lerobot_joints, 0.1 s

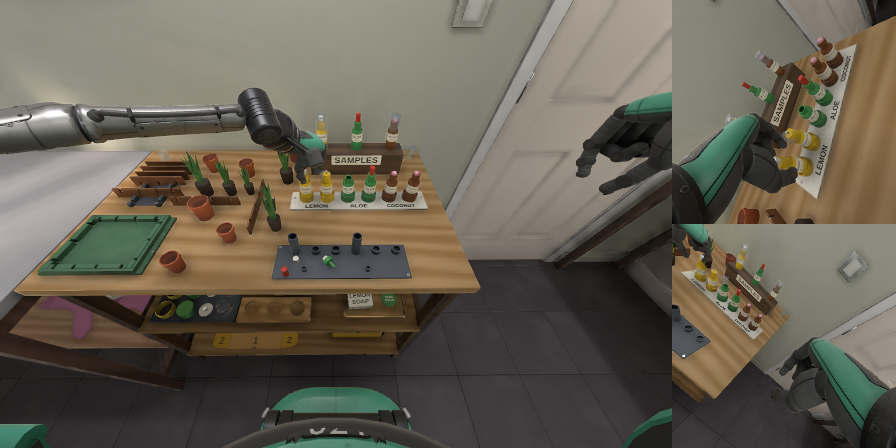R joints 146 102 -109 126 -90 84 -164, 391 -370 273, 0 0 -100, 98 18 0, 10, tips 15 29 125, 15 65 125, 6 43 74, -10 40 66, -21 39 59. L joints 107 37 -106 97 67 -46 29, 596 64 127, 19 12 -97, -77 63 -7, 19, tips 15 -23 124, 15 -71 125, 7 -43 74, -10 -40 66, -22 -39 59. Torso joints 254. Base. Head 0 42. Camera 132 0 464, 66 0 -75, 0 -100 0
{"right_j1.pos": 145.9, "right_j2.pos": 102.0, "right_j3.pos": -108.8, "right_j4.pos": 125.9, "right_j5.pos": -90.2, "right_j6.pos": 84.0, "right_j7.pos": -164.0, "right_grip.pos": 11, "right_thumb_x.pos": 15.3, "right_thumb_y.pos": 28.5, "right_thumb_z.pos": 124.8, "right_index_x.pos": 15.5, "right_index_y.pos": 64.5, "right_index_z.pos": 125.5, "right_middle_x.pos": 6.0, "right_middle_y.pos": 43.4, "right_middle_z.pos": 74.1, "right_ring_x.pos": -9.6, "right_ring_y.pos": 40.3, "right_ring_z.pos": 65.7, "right_little_x.pos": -21.4, "right_little_y.pos": 39.4, "right_little_z.pos": 59.2, "left_j1.pos": 107.1, "left_j2.pos": 37.2, "left_j3.pos": -106.4, "left_j4.pos": 96.5, "left_j5.pos": 66.9, "left_j6.pos": -45.7, "left_j7.pos": 29.1, "left_grip.pos": 20, "left_thumb_x.pos": 14.8, "left_thumb_y.pos": -22.9, "left_thumb_z.pos": 124.3, "left_index_x.pos": 15.1, "left_index_y.pos": -70.7, "left_index_z.pos": 125.0, "left_middle_x.pos": 6.7, "left_middle_y.pos": -43.3, "left_middle_z.pos": 73.9, "left_ring_x.pos": -9.8, "left_ring_y.pos": -40.2, "left_ring_z.pos": 66.0, "left_little_x.pos": -21.6, "left_little_y.pos": -39.4, "left_little_z.pos": 59.5, "t1.pos": 254.0, "forward.pos": 0.0, "left.pos": 0.0, "turn_left.pos": 0.0, "pan.pos": 0.0, "tilt.pos": 42.0}

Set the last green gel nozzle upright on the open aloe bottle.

{"right_j1.pos": 145.8, "right_j2.pos": 102.0, "right_j3.pos": -108.9, "right_j4.pos": 125.9, "right_j5.pos": -90.3, "right_j6.pos": 83.9, "right_j7.pos": -164.0, "right_grip.pos": 11, "right_thumb_x.pos": 15.2, "right_thumb_y.pos": 28.8, "right_thumb_z.pos": 124.8, "right_index_x.pos": 15.0, "right_index_y.pos": 63.9, "right_index_z.pos": 125.5, "right_middle_x.pos": 5.7, "right_middle_y.pos": 43.6, "right_middle_z.pos": 73.7, "right_ring_x.pos": -10.4, "right_ring_y.pos": 40.2, "right_ring_z.pos": 65.8, "right_little_x.pos": -21.5, "right_little_y.pos": 39.7, "right_little_z.pos": 58.9, "left_j1.pos": 106.7, "left_j2.pos": 39.3, "left_j3.pos": -108.4, "left_j4.pos": 112.0, "left_j5.pos": 46.3, "left_j6.pos": -52.9, "left_j7.pos": 45.5, "left_grip.pos": 20, "left_thumb_x.pos": 14.9, "left_thumb_y.pos": -22.5, "left_thumb_z.pos": 124.3, "left_index_x.pos": 15.0, "left_index_y.pos": -70.9, "left_index_z.pos": 125.0, "left_middle_x.pos": 6.7, "left_middle_y.pos": -43.3, "left_middle_z.pos": 73.9, "left_ring_x.pos": -9.9, "left_ring_y.pos": -40.2, "left_ring_z.pos": 65.6, "left_little_x.pos": -21.7, "left_little_y.pos": -39.7, "left_little_z.pos": 59.1, "t1.pos": 253.9, "forward.pos": 0.0, "left.pos": 0.1, "turn_left.pos": 0.0, "pan.pos": 0.0, "tilt.pos": 42.0}
